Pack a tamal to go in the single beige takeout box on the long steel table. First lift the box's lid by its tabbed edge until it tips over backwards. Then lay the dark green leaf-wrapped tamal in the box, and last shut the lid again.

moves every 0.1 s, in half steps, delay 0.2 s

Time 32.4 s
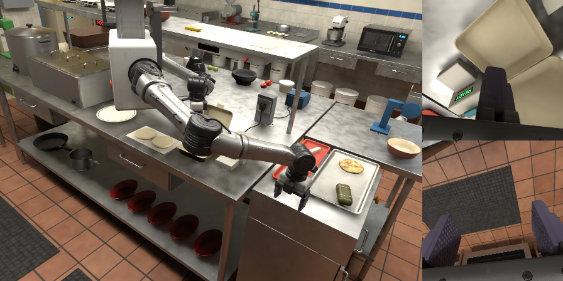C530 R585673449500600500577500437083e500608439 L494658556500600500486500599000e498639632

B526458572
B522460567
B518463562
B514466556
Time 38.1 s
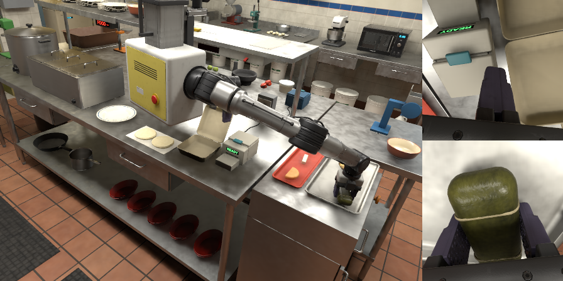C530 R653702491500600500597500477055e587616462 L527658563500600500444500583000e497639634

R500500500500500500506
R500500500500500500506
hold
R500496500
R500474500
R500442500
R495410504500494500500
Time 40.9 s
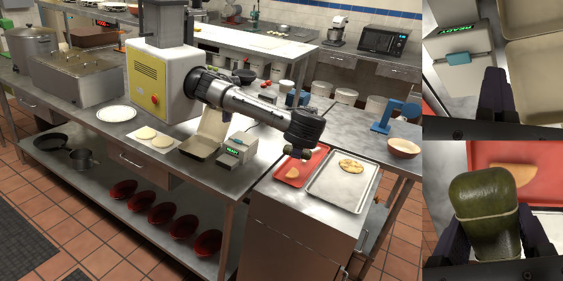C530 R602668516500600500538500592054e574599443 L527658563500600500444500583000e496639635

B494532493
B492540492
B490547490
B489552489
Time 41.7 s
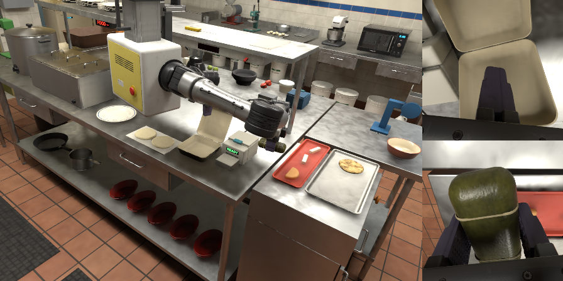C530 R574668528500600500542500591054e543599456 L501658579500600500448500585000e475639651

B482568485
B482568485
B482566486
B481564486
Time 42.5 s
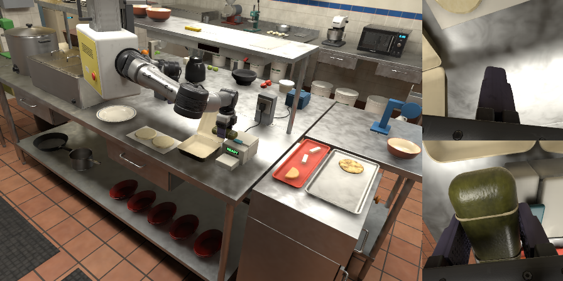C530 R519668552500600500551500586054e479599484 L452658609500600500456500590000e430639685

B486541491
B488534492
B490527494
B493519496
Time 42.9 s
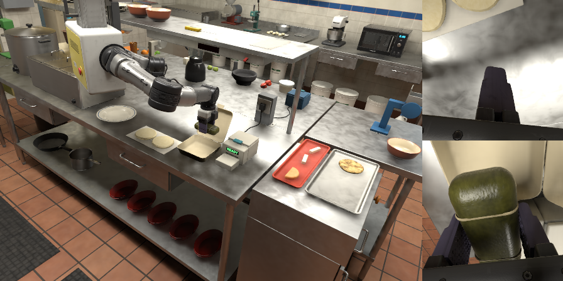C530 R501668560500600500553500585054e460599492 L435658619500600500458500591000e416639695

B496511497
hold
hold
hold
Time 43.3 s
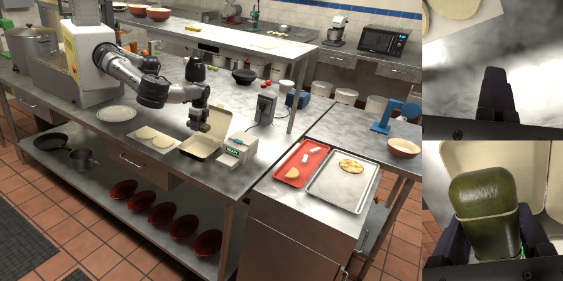C530 R494668563500600500554500584054e454599495 L429658623500600500460500591000e412639697

hold
hold
R503526503
R508556506
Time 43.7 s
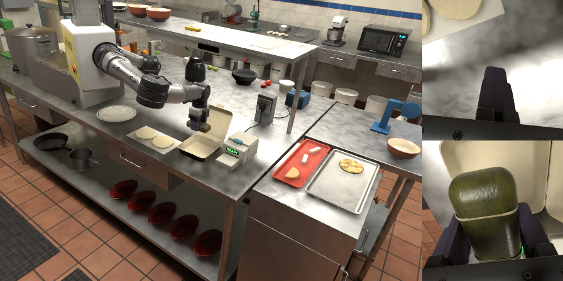C530 R494668562500600500554500584054e454599495 L429658622500600500460500591000e413639697

R509580508
R509590508
R506586506
R505574502
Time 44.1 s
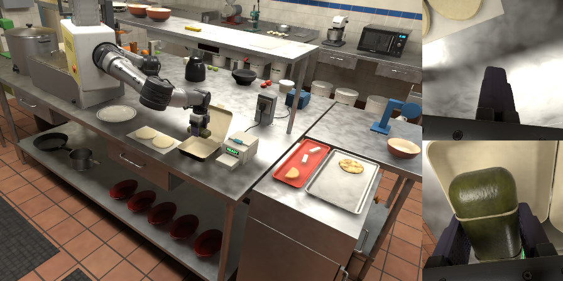C530 R496679564500600500554500584054e458603498 L429658622500600500460500591000e412639697

R502560499
R500546500
R500536500
R500530500500500500523
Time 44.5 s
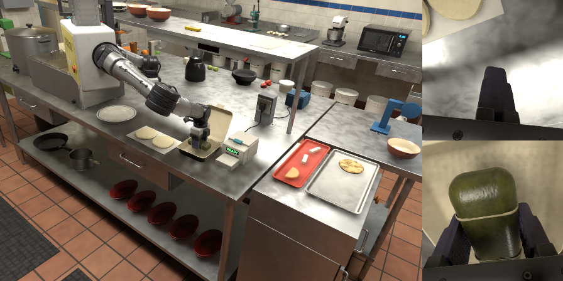C530 R496697564500600500554500584054e462610503 L429658622500600500460500591000e412639697

R500518500
hold
hold
R500500500
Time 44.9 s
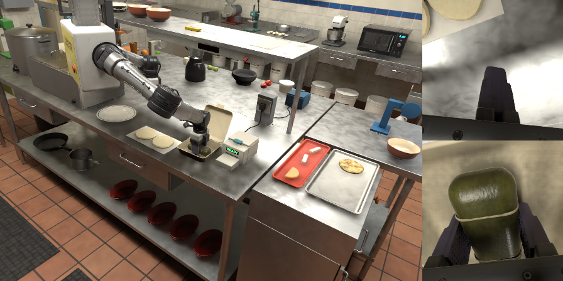C530 R496702564500600500554500584056e463612504 L429658622500600500460500591000e412639697

hold
hold
hold
R500472500
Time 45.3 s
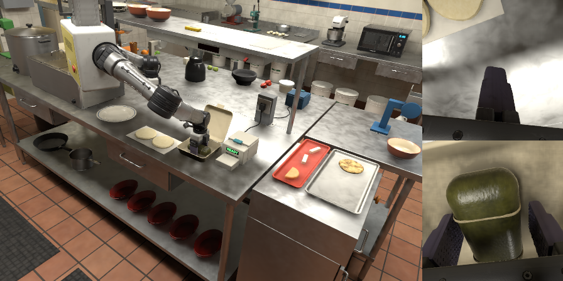C530 R497702564500600500554500584077e463612504 L429658622500600500460500591000e412639697

R500442500
R503416501
R504404507500500500517
R513400521502500499500
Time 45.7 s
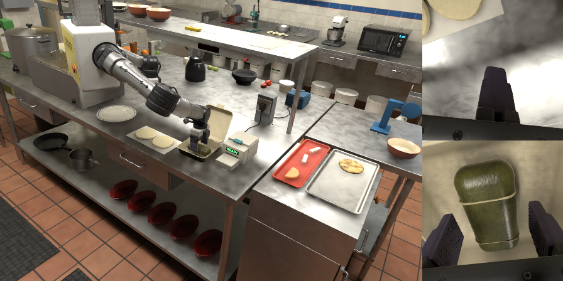C530 R497694564500600500554500584077e462609502 L429658622500600500460500591000e412639697

R522402533503500497500
R530406545505500496500
R532412550506500498500
R533414554506500498500
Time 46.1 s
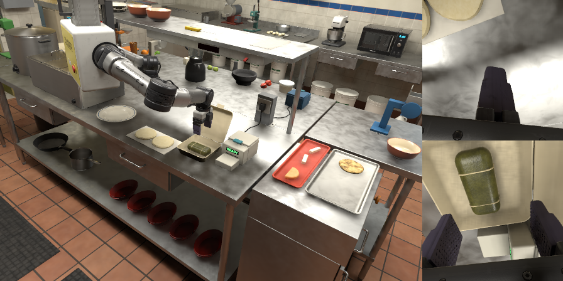C530 R501670571502600503554497584089e461604501 L429658622500600500460500591000e412639697

R536416555505500496500e535498534
R542428562505500496500
R545446569
R539488565
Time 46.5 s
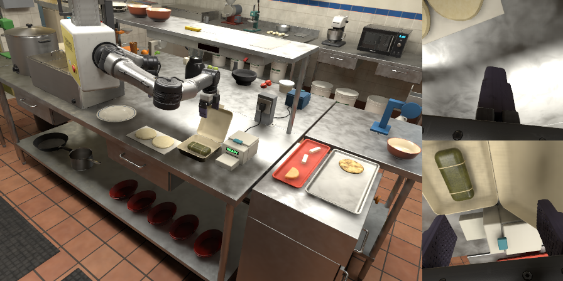C530 R508654581504600506554493584094e466604505 L429658622500600500460500591000e412639697

R532524550
R514548523
R499548496
R481522469
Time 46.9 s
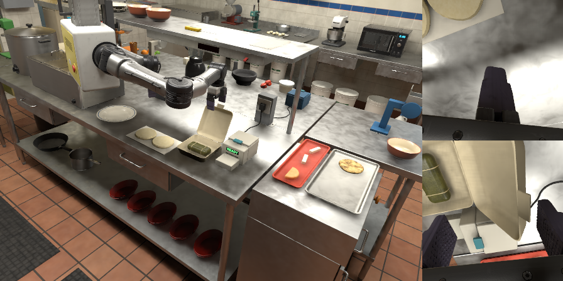C530 R515654594504600507554492584094e475608518 L429658622500600500460500591000e412639697

R468490450
R459472436
R452470428
R448478423502500499500
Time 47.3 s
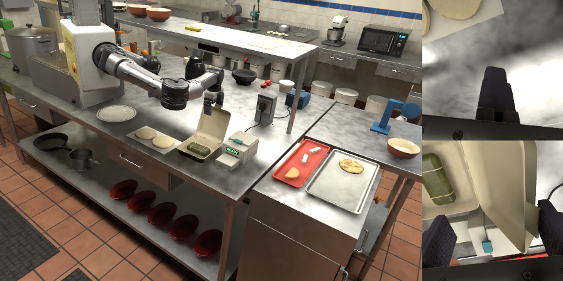C530 R511655586505600507554492584094e471607512 L429658622500600500460500591000e412639697

R447488419
R446502417504500499500
R446516417509500495500e403454434
R447532419511500494500e399456442
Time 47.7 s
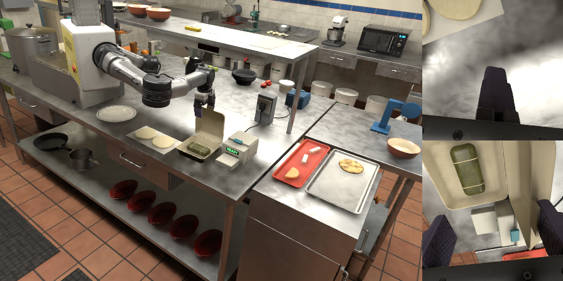C530 R499651569506600508554490584094e457599497 L429658622500600500460500591000e412639697

R448544423511500494500e406458454
R452556428511500494500
R456566433510500492500
R460576440511500494500
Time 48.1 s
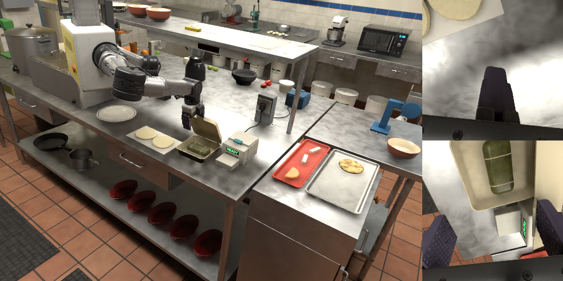C530 R488659552510598516553481583094e437589485 L429658622500600500460500591000e412639697

R467582448509500495500
R475582458505500496500e495504498
R479578469503500497500e509514501
R487568479503502497500e518516504
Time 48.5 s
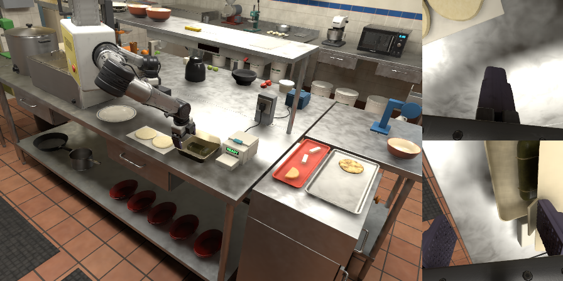C530 R480676539515596523552473581094e427584482 L429658622500600500460500591000e412639697

R491558486504500499500e523516507
R495546491502500499500e521514505
R496538495502500499500e519518506
R499530498
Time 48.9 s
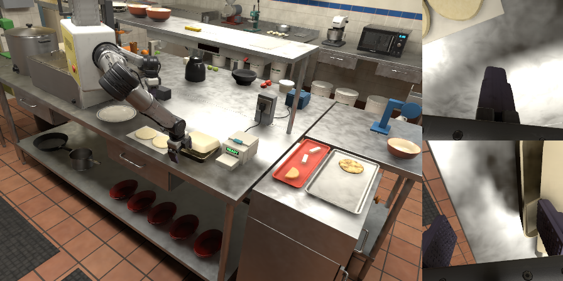C530 R477691535516595526552470580094e430587482 L429658622500600500460500591000e412639697

R500524500
R500514500
hold
hold
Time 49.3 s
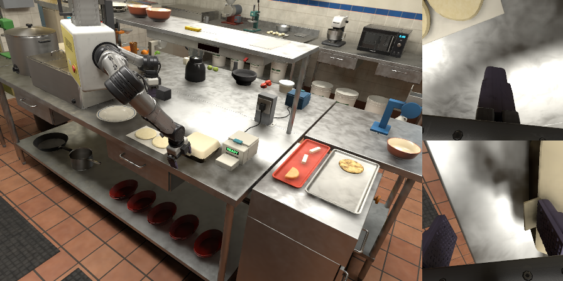C530 R477697534517595526552469580094e434590484 L429658622500600500460500591000e412639697

R500500500
R500496500
R499478498
R499454496
R494428489
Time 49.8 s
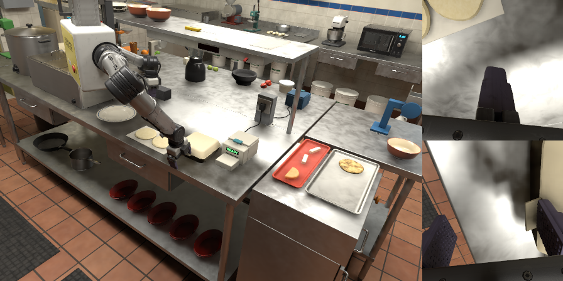C530 R477697534517595526552469580094e434590484 L429658622500600500460500591000e412639697

R490412484
R487408481e426452487
R485414482e425460490
R488432483
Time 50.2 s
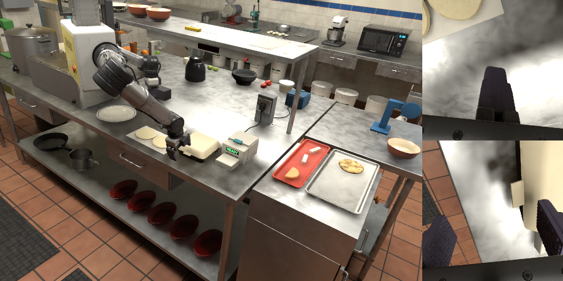C530 R476680532517595526552469580094e420579481 L429658622500600500460500591000e412639697

R492454488500500500500
R496476495
hold
hold
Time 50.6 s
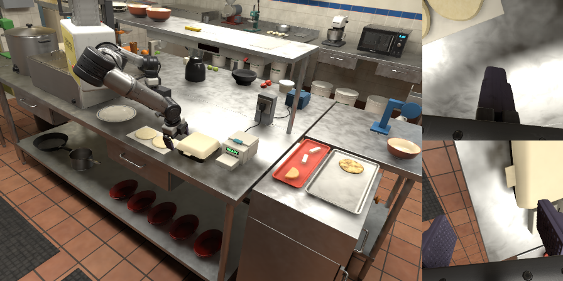C530 R473667529517595526552469580094e411575480 L429658622500600500460500591000e412639697

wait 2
L500500500500500500540
L500500500500500500540
L500500500500500500540
L500500500500500500540
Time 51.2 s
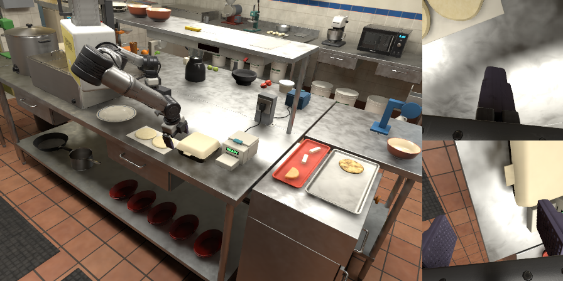C530 R473666529517595526552469580094e410574480 L429658622500600500460500591000e412639697

L500500500500500500540
L500500500500500500540
L500500500500500500540
L500500500500500500540
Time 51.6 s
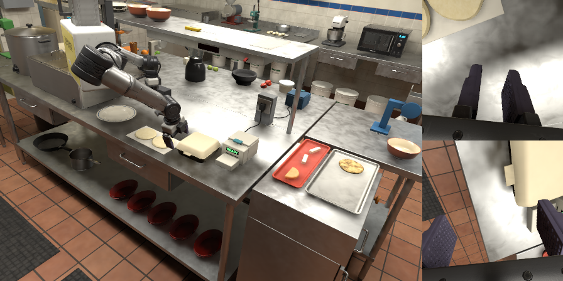C530 R473666529517595526552469580094e410574480 L429658622500600500460500591031e412639697

L500500500500500500540
L500500500500500500540
hold
hold
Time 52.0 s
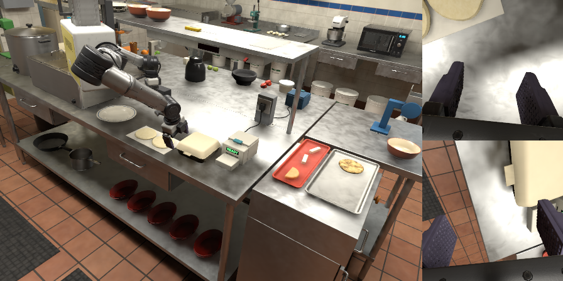C530 R473666529517595526552469580094e410574480 L429658622500600500460500591071e412639697

hold
hold
hold
hold
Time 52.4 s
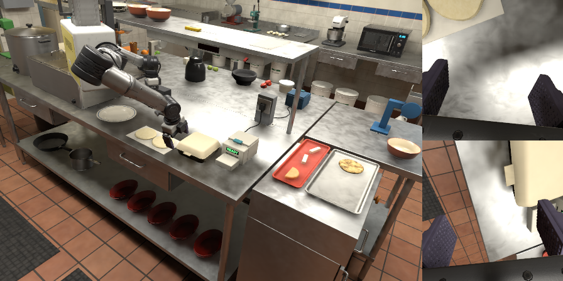C530 R473666529517595526552469580094e410574480 L429658622500600500460500591093e412639697

hold
hold
hold
hold
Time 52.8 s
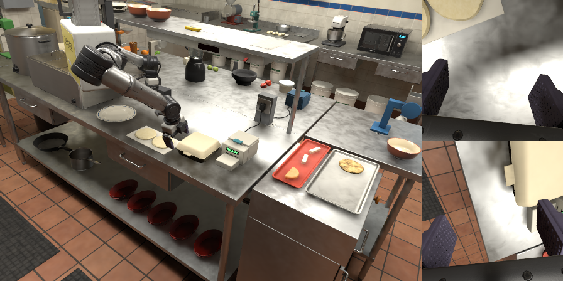C530 R473666529517595526552469580094e410574480 L429658622500600500460500591093e412639697

hold
hold
hold
hold
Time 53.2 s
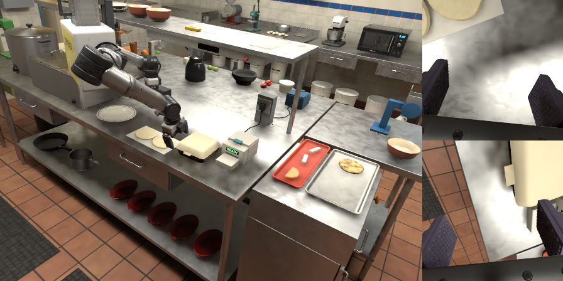C530 R473666529517595526552469580094e410574480 L429658622500600500460500591093e412639697

done
